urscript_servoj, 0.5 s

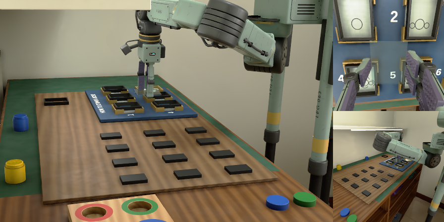R joints -50 107 76 131 67 83 -82, 547 -140 875, 0 -11 -99, -1 -99 11, 55. Torso joints 580. Base. Camera 899 1250 1209, -28 -92 -27, -96 28 2
servoj([-0.8783, 1.8619, 1.3191, 2.2901, 1.1700, 1.4476, -1.4378])
rq_move(138)
set_torso([0.580])
set_base([0.000, 0.000, 0.0000])

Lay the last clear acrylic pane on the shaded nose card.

servoj([-0.5091, 1.8792, 1.3573, 2.2238, 1.2255, 1.3979, -1.7374])
rq_move(148)
set_torso([0.579])
